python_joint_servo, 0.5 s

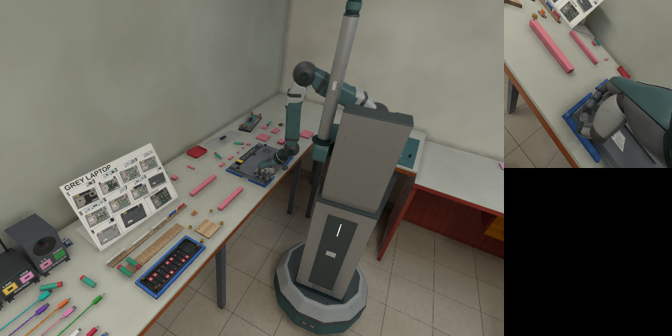R joints -100 60 125 -44 3, -35 427 830, -3 2 -100, -14 99 2, 6, tips 18 32 107, 18 60 108, 6 44 67. Torso joints 771. Base. Camera -1148 66 1737, 76 29 -58, 40 -92 5
arm.servo_j([-1.752, 1.047, 2.184, -0.760, 0.049])
arm.gripper.move(0.006)
arm.move_thumb(0.018, 0.032, 0.107)
arm.move_index(0.018, 0.060, 0.108)
arm.move_middle(0.006, 0.044, 0.067)
torso.move(0.771)
base.move(0.000, 0.000, 0.000)

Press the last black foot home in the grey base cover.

arm.gripper.move(0.012)
arm.move_thumb(0.018, 0.027, 0.107)
arm.move_index(0.017, 0.066, 0.108)
arm.move_middle(0.006, 0.044, 0.073)
